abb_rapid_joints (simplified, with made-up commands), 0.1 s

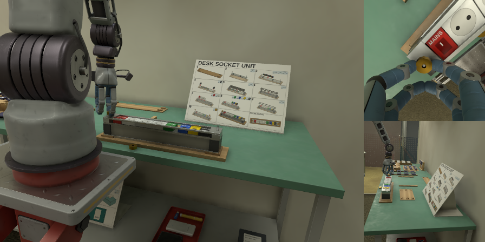R joints -16 15 139 7 28 145, 612 109 98, -5 5 -100, -71 -71 0, 18, tips 18 -17 146, 18 17 147, -18 6 142, -18 -5 142. Torso joints 392. Base. Camera -65 -368 322, 91 27 -30, 30 -95 4
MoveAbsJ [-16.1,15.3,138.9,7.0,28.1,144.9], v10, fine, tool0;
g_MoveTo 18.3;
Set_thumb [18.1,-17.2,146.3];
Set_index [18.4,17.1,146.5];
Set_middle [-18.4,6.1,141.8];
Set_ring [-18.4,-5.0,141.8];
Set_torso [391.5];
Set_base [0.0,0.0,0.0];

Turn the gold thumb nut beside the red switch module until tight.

MoveAbsJ [-16.0,15.2,138.9,8.7,26.7,165.3], v80, fine, tool0;
g_MoveTo 3.6;
Set_thumb [18.3,0.4,138.6];
Set_index [18.4,-8.2,134.8];
Set_middle [-18.4,-5.3,136.4];
Set_ring [-18.4,6.4,135.5];
